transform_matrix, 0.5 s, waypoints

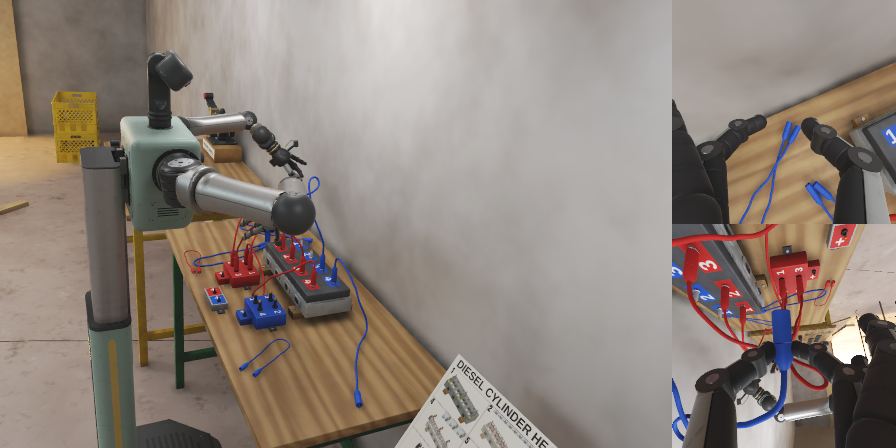R 373 -42 301, 4 73 -68, -100 7 2, 10, tips 0 -15 143, 23 77 145, 0 12 144, -23 78 145. L 683 465 297, 66 -28 -70, -46 -88 -7, 34, tips 0 26 145, 23 -101 131, 0 -25 147, -23 -102 129. Base. Camera -190 -1624 1026, 42 82 -38, 90 -42 9
right matrix: -0.060 -0.997 0.040 0.373 -0.681 0.070 0.729 -0.042 -0.730 0.016 -0.684 0.301; gripper: 0.010; thumb: 0.000 -0.015 0.143; index: 0.023 0.077 0.145; middle: 0.000 0.012 0.144; ring: -0.023 0.078 0.145
left matrix: 0.598 -0.460 0.656 0.683 -0.369 -0.885 -0.284 0.465 0.712 -0.072 -0.699 0.297; gripper: 0.034; thumb: 0.000 0.026 0.145; index: 0.023 -0.101 0.131; middle: 0.000 -0.025 0.147; ring: -0.023 -0.102 0.129
base: 0.000 0.000 0.000

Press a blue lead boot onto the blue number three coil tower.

right matrix: -0.127 -0.976 0.177 0.384 -0.522 0.218 0.824 -0.062 -0.843 0.012 -0.538 0.166; gripper: 0.000; thumb: 0.000 0.022 0.117; middle: 0.000 -0.038 0.099
left matrix: 0.598 -0.460 0.656 0.683 -0.368 -0.885 -0.285 0.465 0.712 -0.071 -0.699 0.297; thumb: 0.000 0.027 0.145; index: 0.023 -0.103 0.128
